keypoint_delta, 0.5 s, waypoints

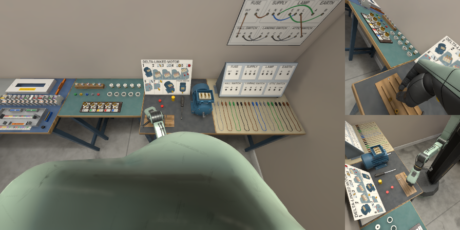R -165 845 425, 0 100 1, -45 0 89, 0, tips 19 44 149, 22 68 150, 8 54 76, -13 51 67. Base. Camera 914, 0 88 48, 100 0 0

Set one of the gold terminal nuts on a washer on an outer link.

R574457532503501500500501498t501511497i502490496m500500500r500500500 B499500500
